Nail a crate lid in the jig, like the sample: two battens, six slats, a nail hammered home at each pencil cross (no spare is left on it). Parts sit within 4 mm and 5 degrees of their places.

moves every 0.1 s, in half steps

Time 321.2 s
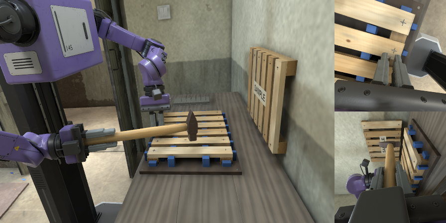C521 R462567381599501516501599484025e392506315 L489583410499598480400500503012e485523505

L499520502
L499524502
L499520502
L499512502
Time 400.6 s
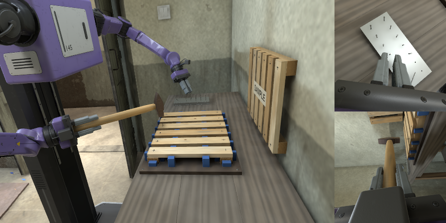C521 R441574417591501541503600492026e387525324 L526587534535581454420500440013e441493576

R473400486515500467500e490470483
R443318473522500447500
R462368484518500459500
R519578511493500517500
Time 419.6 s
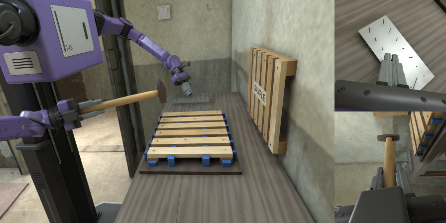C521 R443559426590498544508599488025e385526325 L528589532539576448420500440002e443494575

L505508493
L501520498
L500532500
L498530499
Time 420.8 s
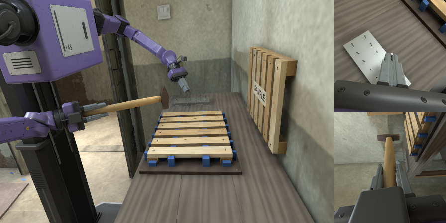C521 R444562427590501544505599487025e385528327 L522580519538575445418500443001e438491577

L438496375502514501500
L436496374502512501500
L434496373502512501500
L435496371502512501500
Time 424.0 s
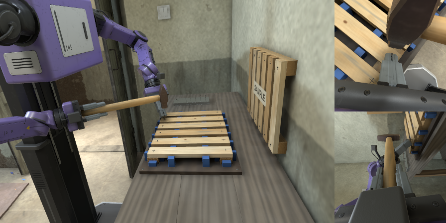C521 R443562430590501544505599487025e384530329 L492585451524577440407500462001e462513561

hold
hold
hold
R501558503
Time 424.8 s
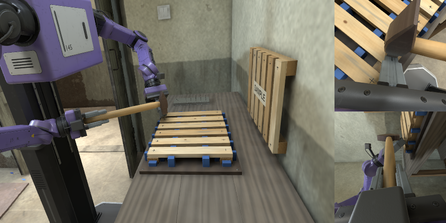C521 R442568431590501544505599486025e384534332 L492585451524577440407500462001e462513560

R502434497
hold
hold
hold
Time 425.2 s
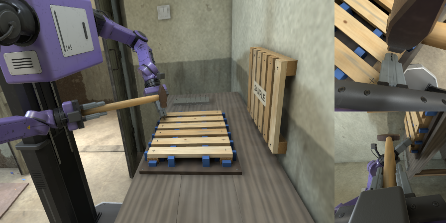C521 R442562431590501544506599486025e384531329 L492585451524577440407500462001e462513560

hold
hold
R501556503
R498598506
R498550503e497520515
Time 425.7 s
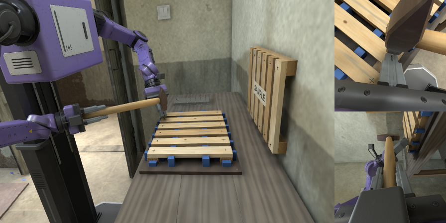C521 R442568431590500543506599486025e385534331 L492585451524577440407500462001e462513560

R501460498
R502424497
R502436497
hold
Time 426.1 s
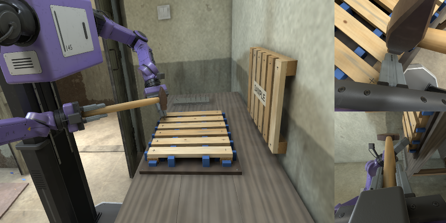C521 R442563431590502544505599486025e384531329 L492585451524577440407500462001e462513560

hold
hold
hold
R534506475
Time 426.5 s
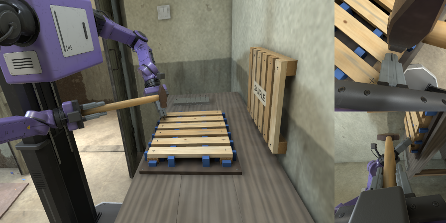C521 R442562431590501544506599486025e384531329 L492585451524577440407500462001e462513560

R568514450
R598522424
R604528418503500495500
R589550430
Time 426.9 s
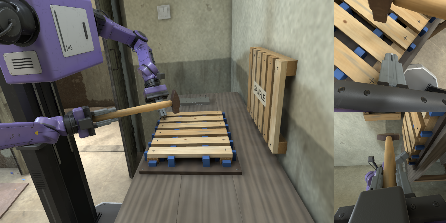C521 R456566420590501544505599486025e389526324 L492585451524577440407500462001e462513561

R568568447
R541566468
R520546485e503518509
Re495510507
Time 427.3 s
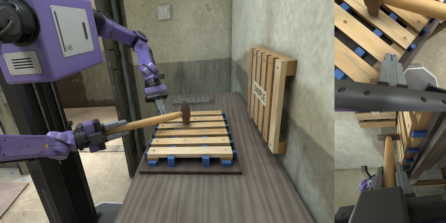C521 R463576415590501544506599487025e393528325 L492585451524577440407500462001e462513561

R501508498500500500510
R500502500500500500505
R503502499
R509500497498504499500
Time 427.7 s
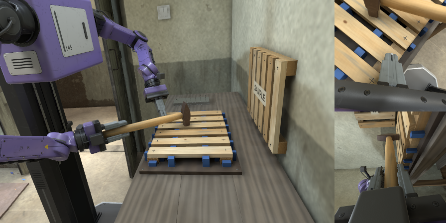C521 R463576415590501544505599487030e392528325 L492585451524577440407500462001e462513560

R519498494499508497500
R527498492499510497500
R528498490499512497500
R523498491
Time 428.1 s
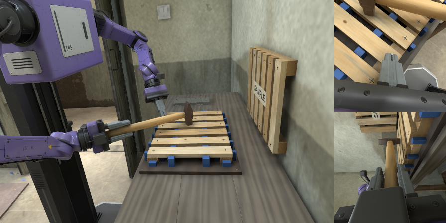C521 R466576414592500539506599486030e392529326 L492585451524577440407500462001e462513560

hold
hold
hold
R502500501500500500470
hold
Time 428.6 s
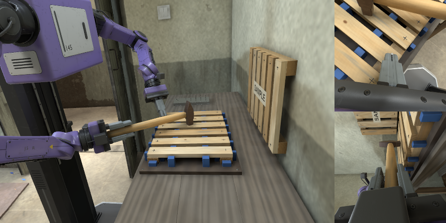C521 R467576413592500538506599486025e392530326 L492585451524577440407500462001e462513560

hold
hold
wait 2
R502492501501500498500
R502464501
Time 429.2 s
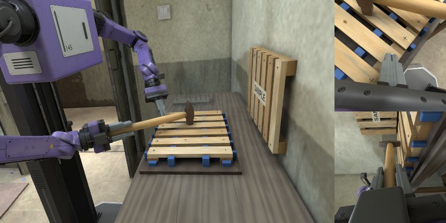C521 R467576413593501538505599485025e392530326 L492585451524577440407500462001e462513560

R502434501
R502432501
R502450501
hold
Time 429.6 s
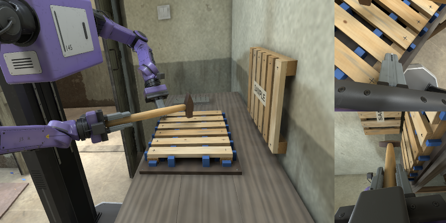C521 R467567413592502538504599485025e392526323 L492585451524577440407500462001e462513560

hold
hold
hold
R469478520505500489500 L499506502502500501512
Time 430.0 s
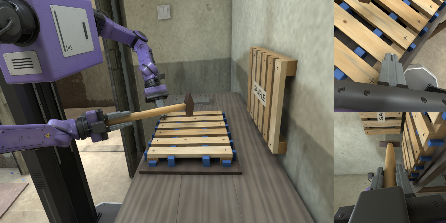C521 R467567413592501538505599485025e392525323 L492585451524577440407500462001e462513560

R439462540508500484500e473520518 L497502505
R409446559510500478500 L490480525
R399442567511500476500 L481454550
R395438569511500476500 L469436573
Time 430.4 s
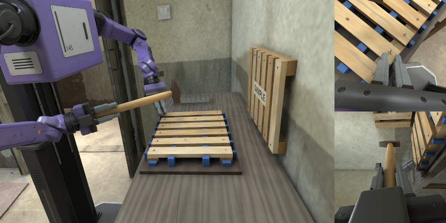C521 R454559422592491537514598490025e388529326 L491581455524577441407500462013e460511563

R399442567512498479500 L465438583
R426456549 L470456565
hold
hold
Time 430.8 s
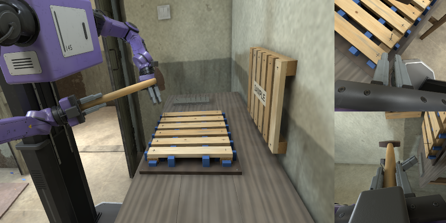C521 R443553429591484538520598493025e384532330 L486574465524577441407500462013e450501571

R499496502502500494500
R500496500
hold
R497496501503500492500 L499500502
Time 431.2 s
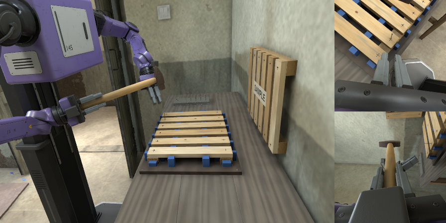C521 R443553429591484538520598493025e384532330 L487574465524577441407500462013e450500572

hold
hold
hold
R498476499503500488500
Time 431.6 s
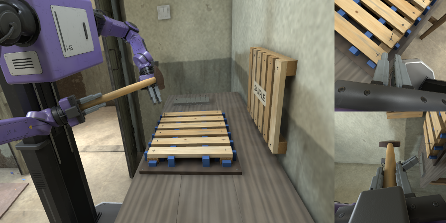C521 R443553429591482538521597494025e384533331 L487574465524577441407500462013e450500572

R497456498505500482500
R497456498
R498494499502502494500
R497634501485502536500
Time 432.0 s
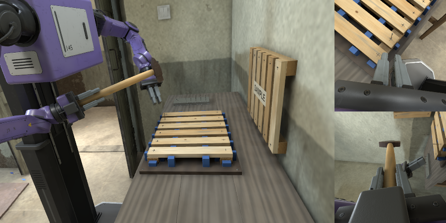C521 R442549429590478537526597495025e384532330 L487574465524577441407500462013e450500572

R493742500473500569500e481524528
R494634498485500536500
R498440499509500480500
R501356498516500462500
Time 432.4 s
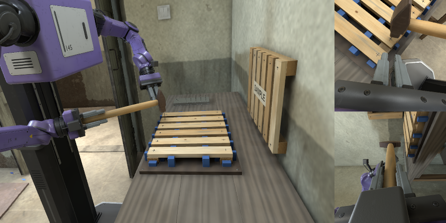C521 R442564429592492538513599489025e382534333 L486574465524577441407500462013e450500572

R504374501
R499444497506500485500
hold
hold
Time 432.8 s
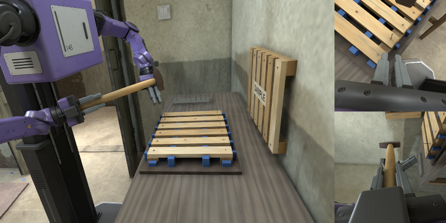C521 R442553429591484538520598492025e383532330 L487574465524577441407500462013e450500572

hold
R500496500503500492500
hold
hold
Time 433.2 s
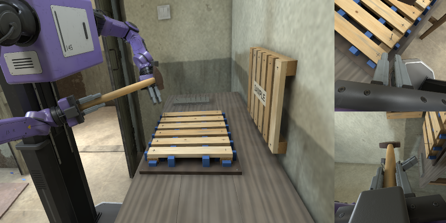C521 R442553429591483538521597493025e383532330 L487574465524577441407500462013e450500572

hold
R482476490508500488500 L522504542502494501500
R468458483513500485500 L545508584502490501500
R465456484513500485500 L563510620504484501500
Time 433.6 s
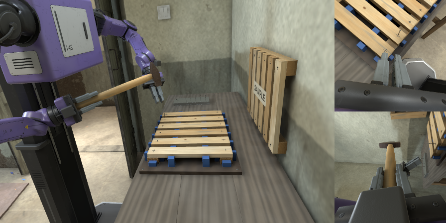C521 R440550427590478537525597496025e383531330 L491575472525578442409499460013e448498573

R483496493505500496500 L569510634504484501500
R523634513485500536500 L570510635504482501500
R549738524474500567500e500550543 L573512637503482502500
R525612510488500528500e495524521 L575512636503482502500
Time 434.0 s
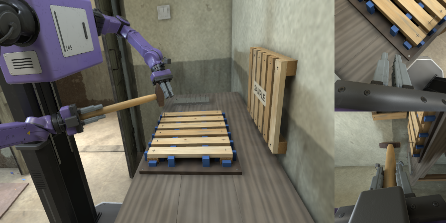C521 R442569429593500538505599488025e383533331 L501577493530579447413500451013e438491577

R481402489515500467500 L573512637503482502500
R456320480522500447500 L572512636503484502500
R470372487517500461500 L569514634503484502500
R514578507493500517500 L561536619503486502500
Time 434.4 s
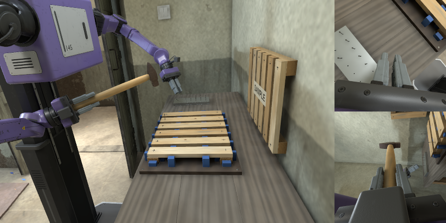C521 R438551427590479537524597497025e382530329 L513579514533581451418499443013e434489577

R549718521474502562500 L553556599504488501500
R527608511488500528500e496522519 L537554566
R482400490514500469500 L518536537503494499500
R457320481522500447500
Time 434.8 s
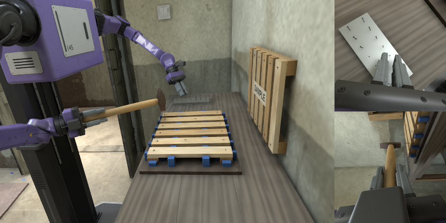C521 R441561428592492538512599491025e382534332 L519587525535581453420500440013e438491577

R471370485518500459500 L498502503
R513586506493500517500
R544730520473500564500 L500500500500500500500
R520614509489500531500e498522518
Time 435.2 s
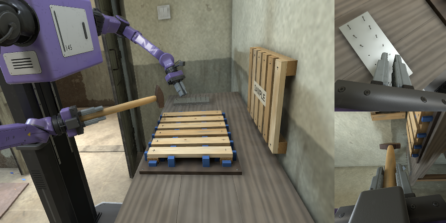C521 R442571429593500538504599488026e383533332 L518587525535581454420500439013e438491577

R471400485515500467500e495476479
R446316476523500448500
R465370484515500464500
R522580510491500523500
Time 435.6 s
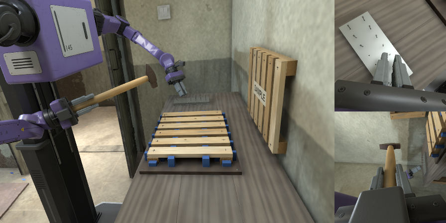C521 R437552426590479537524597497025e382530329 L518587525535581454420500439013e438491577

R563722528473500564500
R533610515487502530500e500528522
R473398486515500467500e492476483
R443318473523500448500e487452462
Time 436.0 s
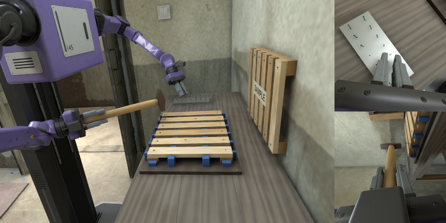C521 R440563428592489538514599492025e382535333 L519587525535581454420500439013e438491577

R462370481518500464500
R520580509491500523500
R562722530472500566500
R533608515487500530500
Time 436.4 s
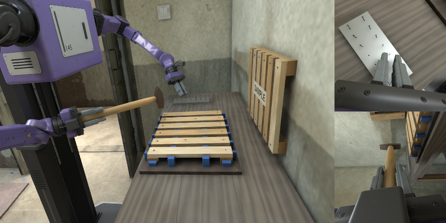C521 R443572429593501538504599488025e382534332 L518587525535581454420500439013e438491577

R473398486514500466500e495476482
R443306473524500444500e490452464
R459368482517500461500
R519578511491500523500
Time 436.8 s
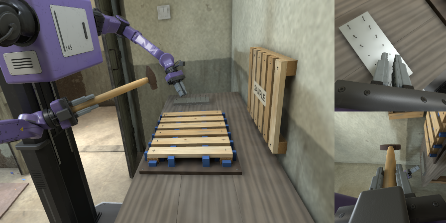C521 R437553426591481537522597496025e382530329 L518587525535581454420500439013e438491577

R563722528474502567500
R536614518487500533500
R478410490514500469500e496484488
R446324476523500445500e491458467
